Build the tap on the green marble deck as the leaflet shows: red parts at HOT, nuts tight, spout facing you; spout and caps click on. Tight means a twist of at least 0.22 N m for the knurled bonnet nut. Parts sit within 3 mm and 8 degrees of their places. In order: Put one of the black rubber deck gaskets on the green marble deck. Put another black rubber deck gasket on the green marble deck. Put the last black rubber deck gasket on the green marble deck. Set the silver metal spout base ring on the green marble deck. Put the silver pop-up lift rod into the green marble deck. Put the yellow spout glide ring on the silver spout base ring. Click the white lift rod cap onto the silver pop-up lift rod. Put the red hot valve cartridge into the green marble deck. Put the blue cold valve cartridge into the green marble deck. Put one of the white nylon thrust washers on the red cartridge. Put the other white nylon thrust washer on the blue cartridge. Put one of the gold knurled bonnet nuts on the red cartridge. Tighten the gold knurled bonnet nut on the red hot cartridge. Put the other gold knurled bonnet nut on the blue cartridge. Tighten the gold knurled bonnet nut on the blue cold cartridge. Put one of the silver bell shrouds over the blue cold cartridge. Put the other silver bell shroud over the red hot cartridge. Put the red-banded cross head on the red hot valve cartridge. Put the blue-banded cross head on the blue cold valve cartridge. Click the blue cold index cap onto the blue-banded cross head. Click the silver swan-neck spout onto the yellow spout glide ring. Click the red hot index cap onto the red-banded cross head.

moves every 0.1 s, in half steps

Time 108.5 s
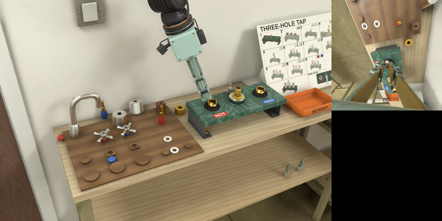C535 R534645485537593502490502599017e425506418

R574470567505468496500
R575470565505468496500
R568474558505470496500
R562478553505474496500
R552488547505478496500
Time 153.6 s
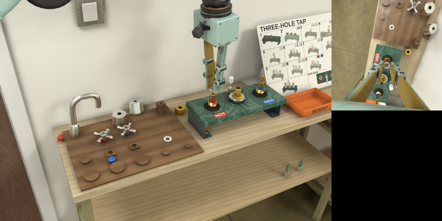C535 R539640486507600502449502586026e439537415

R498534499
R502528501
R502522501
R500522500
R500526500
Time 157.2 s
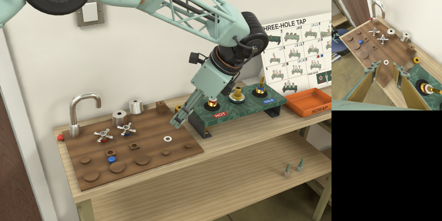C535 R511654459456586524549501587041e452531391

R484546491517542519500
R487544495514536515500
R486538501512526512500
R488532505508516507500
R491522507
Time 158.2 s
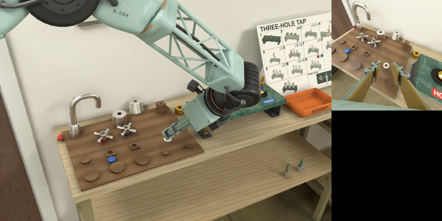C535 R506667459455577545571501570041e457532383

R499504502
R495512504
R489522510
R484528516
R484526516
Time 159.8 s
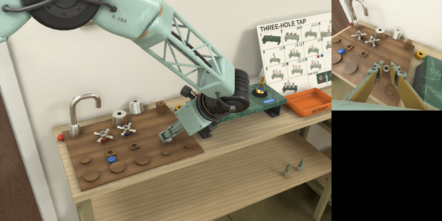C535 R502673462455577545571500570024e456535386

hold
hold
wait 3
R499496502
R501486503500502500500
R509466505500510500500
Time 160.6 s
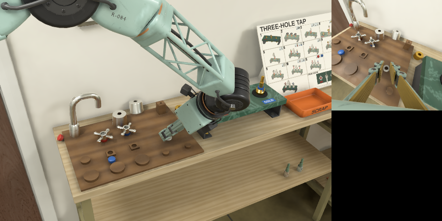C535 R502672463455577546572500570024e456534386

R520448509500520500500
R535432516500534500500
R545424522500546500500
R554418527500554500500
R557416529501558498500
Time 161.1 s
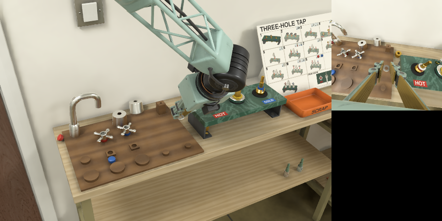C535 R512655468472577558591501542024e451516382

R559418530499560497500
R559420530499560497500
R562428532499556497500
R569442536499552497500
R578462541499546497500
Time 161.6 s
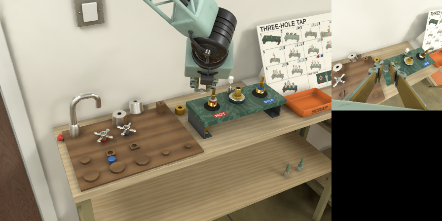C535 R531634477506577564599502487024e442497383

R587478546499540497500
R593490550500536496500
R597496552501536494500
R598496555501536494500
R598498555501536494500
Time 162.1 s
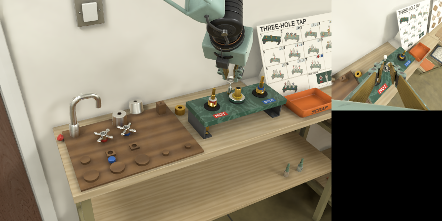C535 R556632490525578557590503457024e443507392

R594498553502534492500
R590496553502532492500
R584498550502530492500
R579502547502528492500
R570506543504524493500
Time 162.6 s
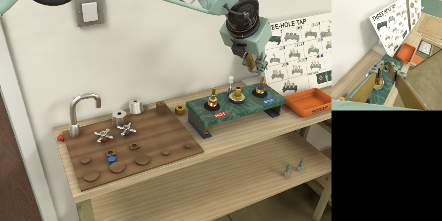C535 R578631502539579548576502435024e446531402

R559512534504520493500
R543516525502516492500
R523516516
R509512508
hold
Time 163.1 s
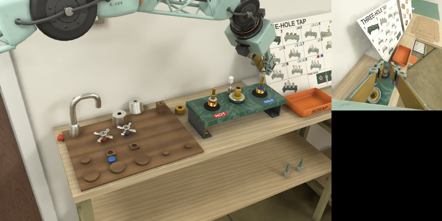C535 R585634506546577545570500428024e448548407

hold
R500500500
hold
hold
hold
hold
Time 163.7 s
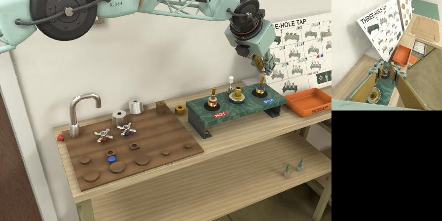C535 R585634506546577545570500429024e448549407

R500504500
R497510501
R499516502
R500518500
R500522500
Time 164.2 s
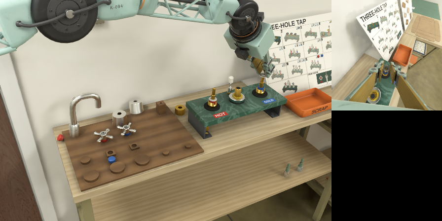C535 R585637506546577545570500429024e448550407

R500526500
R500532500
R500530500
R500522500
R500522500
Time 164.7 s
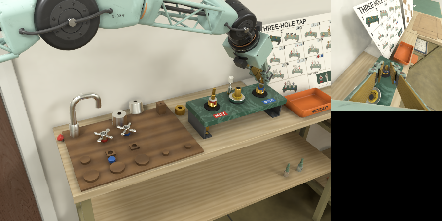C535 R585644506546577545570500429024e448554407

R500524500
R500520500
R500510500
R500502500
hold
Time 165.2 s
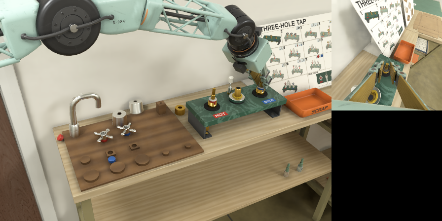C535 R585648506546577545570500429024e449556407

R500502500
hold
R500502500500502500513
hold
R500502500500500500500
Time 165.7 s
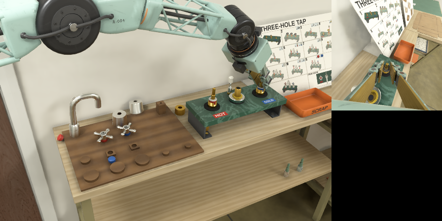C535 R585648506546577545569500428028e448556408

hold
hold
R497494498
R492486493500500500513
R488464488
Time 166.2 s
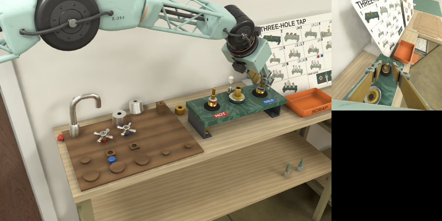C535 R584647506546576545570500428046e448552407

R482448487499496502500
R467442490497490505500
R450448494493484508500
R427464501490474508500
R406480505489466510500
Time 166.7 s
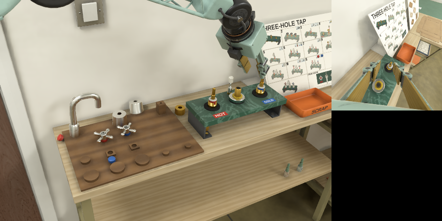C535 R576635503541578547575500434050e445530405

R395494505487460511500
R390500505484458511500
R388500506483458513500
R390502505483458513500
R403508503482454510500
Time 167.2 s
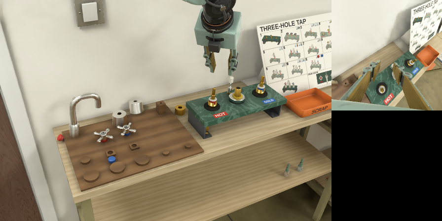C535 R548633505520585548593498464050e438514405

R416516504481452509500
R435526504481450509500
R451534501480448507500
R463542499479448504500
R469542501478448501500
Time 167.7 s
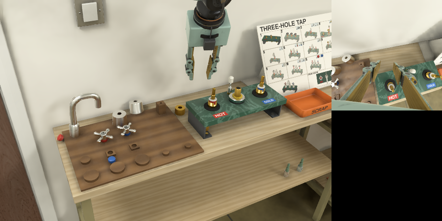C535 R529640505497594535599498512050e439525411

R469542501479448500500
R469544501480448498500
R469544501481448493500
R469542501482448492500
R468542500483448490500
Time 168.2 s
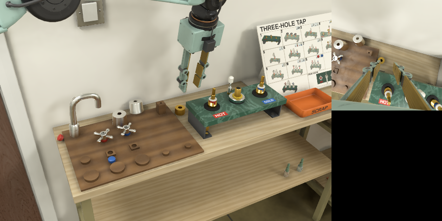C535 R521650505490598515582499557050e437546421

R470542499484448488500
R472542500485452486500
R474540501488456486500
R481538501491466488500
R487536499493478491500
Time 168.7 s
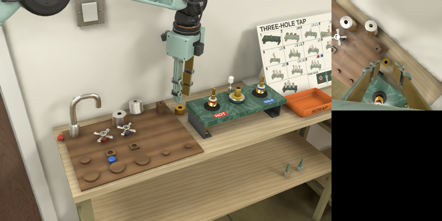C535 R514661505498600502551500586050e431544428

R494530499496490495500
R498518499
hold
R499504502500500500500
hold
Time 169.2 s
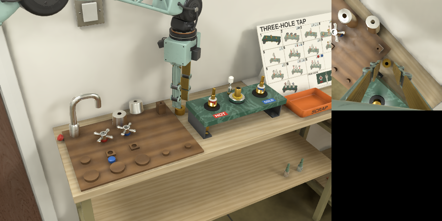C535 R513666505500600500548500588050e430545430

R500500500
R500500500
R500504500
R499512502
R499524502
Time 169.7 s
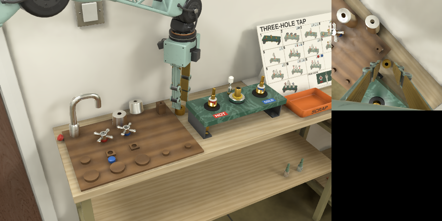C535 R513667505500600500547500588050e430546430

R499530502
R500530500
R500522500
R500514500
R500508500
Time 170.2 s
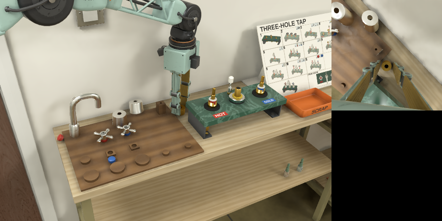C535 R513674505500600500547500588050e430551430

hold
R500500500500500500476
hold
hold
hold
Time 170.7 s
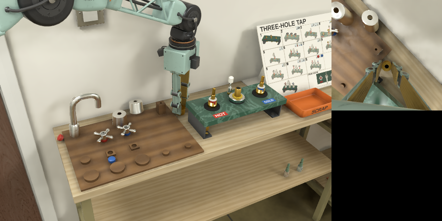C535 R513674505500600500547500588037e430551430

hold
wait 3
R500492500
R500482500500498500500
R500460500500494500500
R501442498500486500500
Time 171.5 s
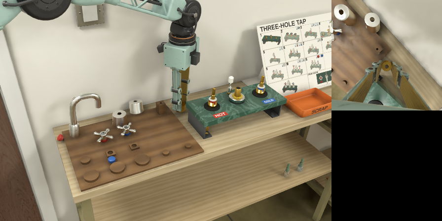C535 R513668505500600500544500590037e430547430

R504418498500472500500
R505404496497460501500
R506396494497450501500
R506396494497444501500
R510398492497442501500
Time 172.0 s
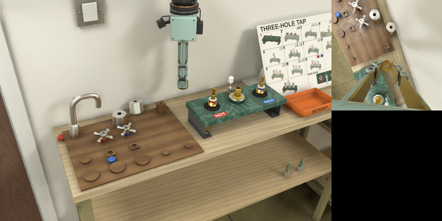C535 R515642504501600500502500600037e428532427

R515406490497440501500
R526426480498440499500
R538448471498442499500
R551474460498442499500
R559494456498442499500
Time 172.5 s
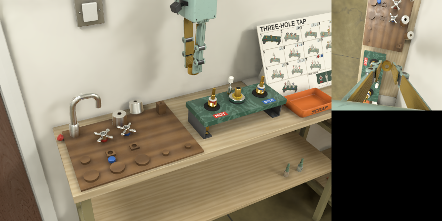C535 R522627498502600500453501588037e431528423

R558506457500442500500
R551508460499442497500
R545512466499442497500
R538510471499446497500
R534518478501454498500
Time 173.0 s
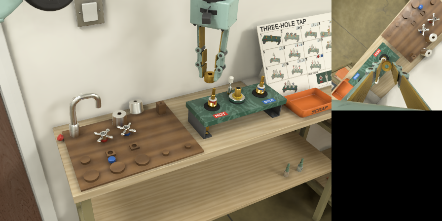C535 R536630488502600501412502548037e439538417

R525516482501464498500
R516514489501478498500
R508512495
R503506499499498497500
hold
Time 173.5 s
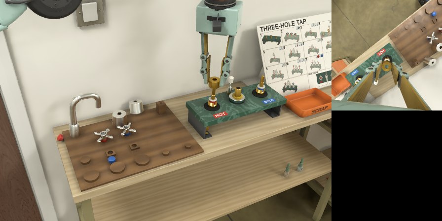C535 R539633486503600502406502535037e441541415

hold
hold
R500500500
R500504500499500502500
R502512501
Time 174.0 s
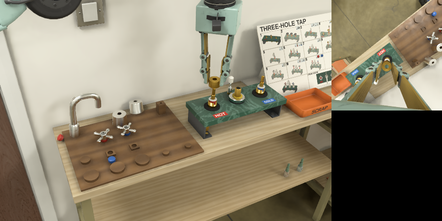C535 R539633486503600502406502535037e441541415

R500524500
R500530500
R500534500
R502532501
R500522500
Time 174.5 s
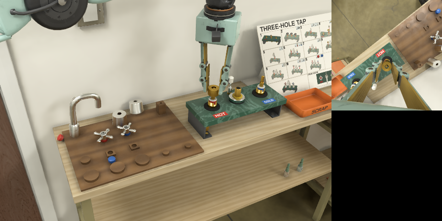C535 R539641486503600501406502535037e442547416

R502522501
R500528500
R500530500
R500522500
R502516501
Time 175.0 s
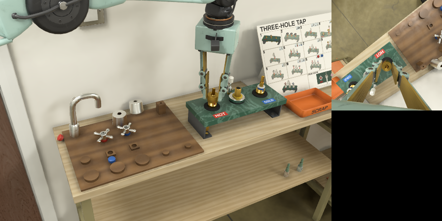C535 R539648486503600502406502535037e442549416

R500514500
R500510500
R500506500
hold
hold
R500504500502534501500
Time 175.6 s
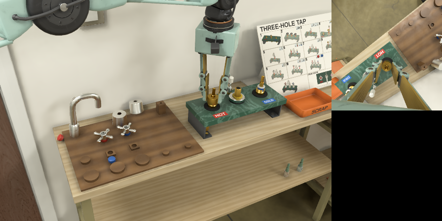C535 R539649486503600502406502535037e442550416

R499504502502566501500
R499504502502580501500
R499504502503580502500
R499504502503580502500
R501504503503582502500
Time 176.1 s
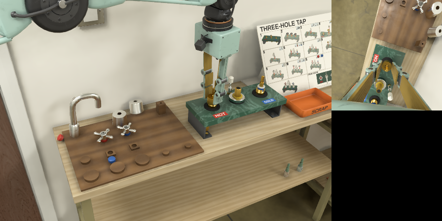C535 R539649486503600502444500583037e442548416

R501504503502582504500
R501504503503580502500
R501504503505580503500
R501504503506580501500
R503502502506580501500
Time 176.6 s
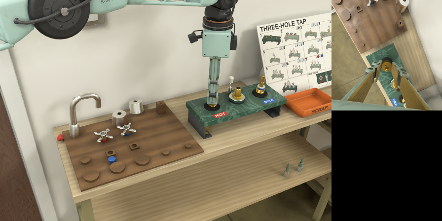C535 R539649486503600501516499599037e442551416

R503502502503580502500
R503502502503580502500
R503502502504578500500
R503502502504578500500
R503502502504580500500
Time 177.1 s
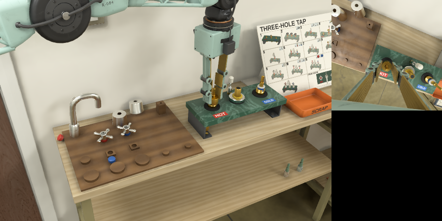C535 R539650486502600501584498555037e442554417

R503502502504580500500
R503502502503580499500
R504502500503580499500
R504502500504580500500
R504502500504580500500
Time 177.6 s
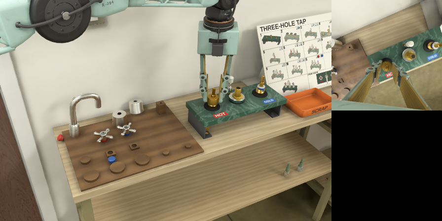C535 R540650486503600502598498482037e442554416

R503502499502580501500
R503502499502560501500
R503500499502528501500
hold
R502500501500500500500
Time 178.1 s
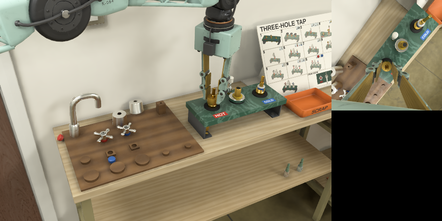C535 R540650486503600502582499442037e442553416

hold
hold
R503502499500500500510
hold
hold
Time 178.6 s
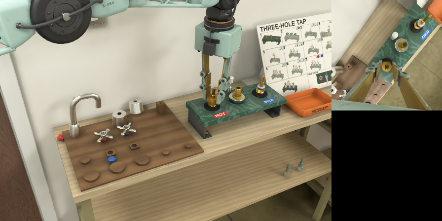C535 R540650486502600501581499442041e442554416

hold
hold
hold
R500500500500480500500
R500500500498448499500
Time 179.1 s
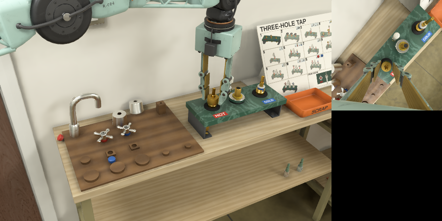C535 R540650486502600502587499451047e443554416

R500500500498426499500
R499500502498418499500
R500500500498418499500
R500502500498418499500
R500502500498420499500
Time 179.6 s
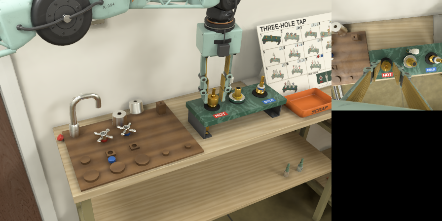C535 R540650486502600502597497526047e443555416

R500502500498420499500
R498500499497418498500
R498500499497418498500
R500500500498420499500
R502502501498420499500
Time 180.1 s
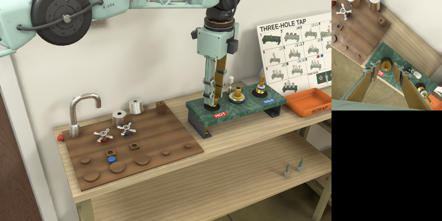C535 R540650486502600501558497581047e442555416

R500502500498418499500
R498500499498418499500
R501500498498420499500
R500502500498420499500
R500502500498418499500
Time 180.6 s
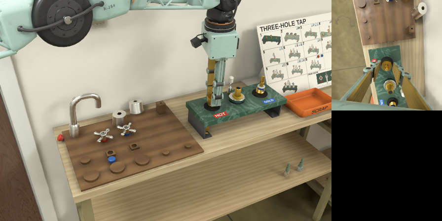C535 R540651486502600502477499597047e443556416

R498500499499418497500
R500500500499420497500
R500498500497420498500
R502500501497420498500
R497502501498418499500
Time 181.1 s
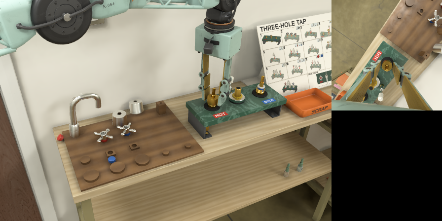C535 R540651486502600501420501560047e442555416

R500500500498418499500
R500502500498420499500
R500502500498420499500
R500498500499418497500
R500502500497418498500
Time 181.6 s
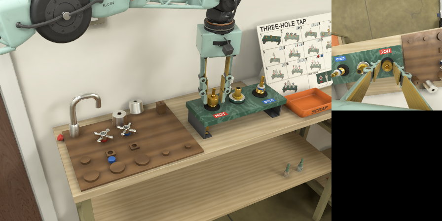C535 R540651486502600502402503480047e443554416

R498500499497420498500
R500502500498420499500
R501498498498418499500
R500502500498418499500
R500502500498420499500
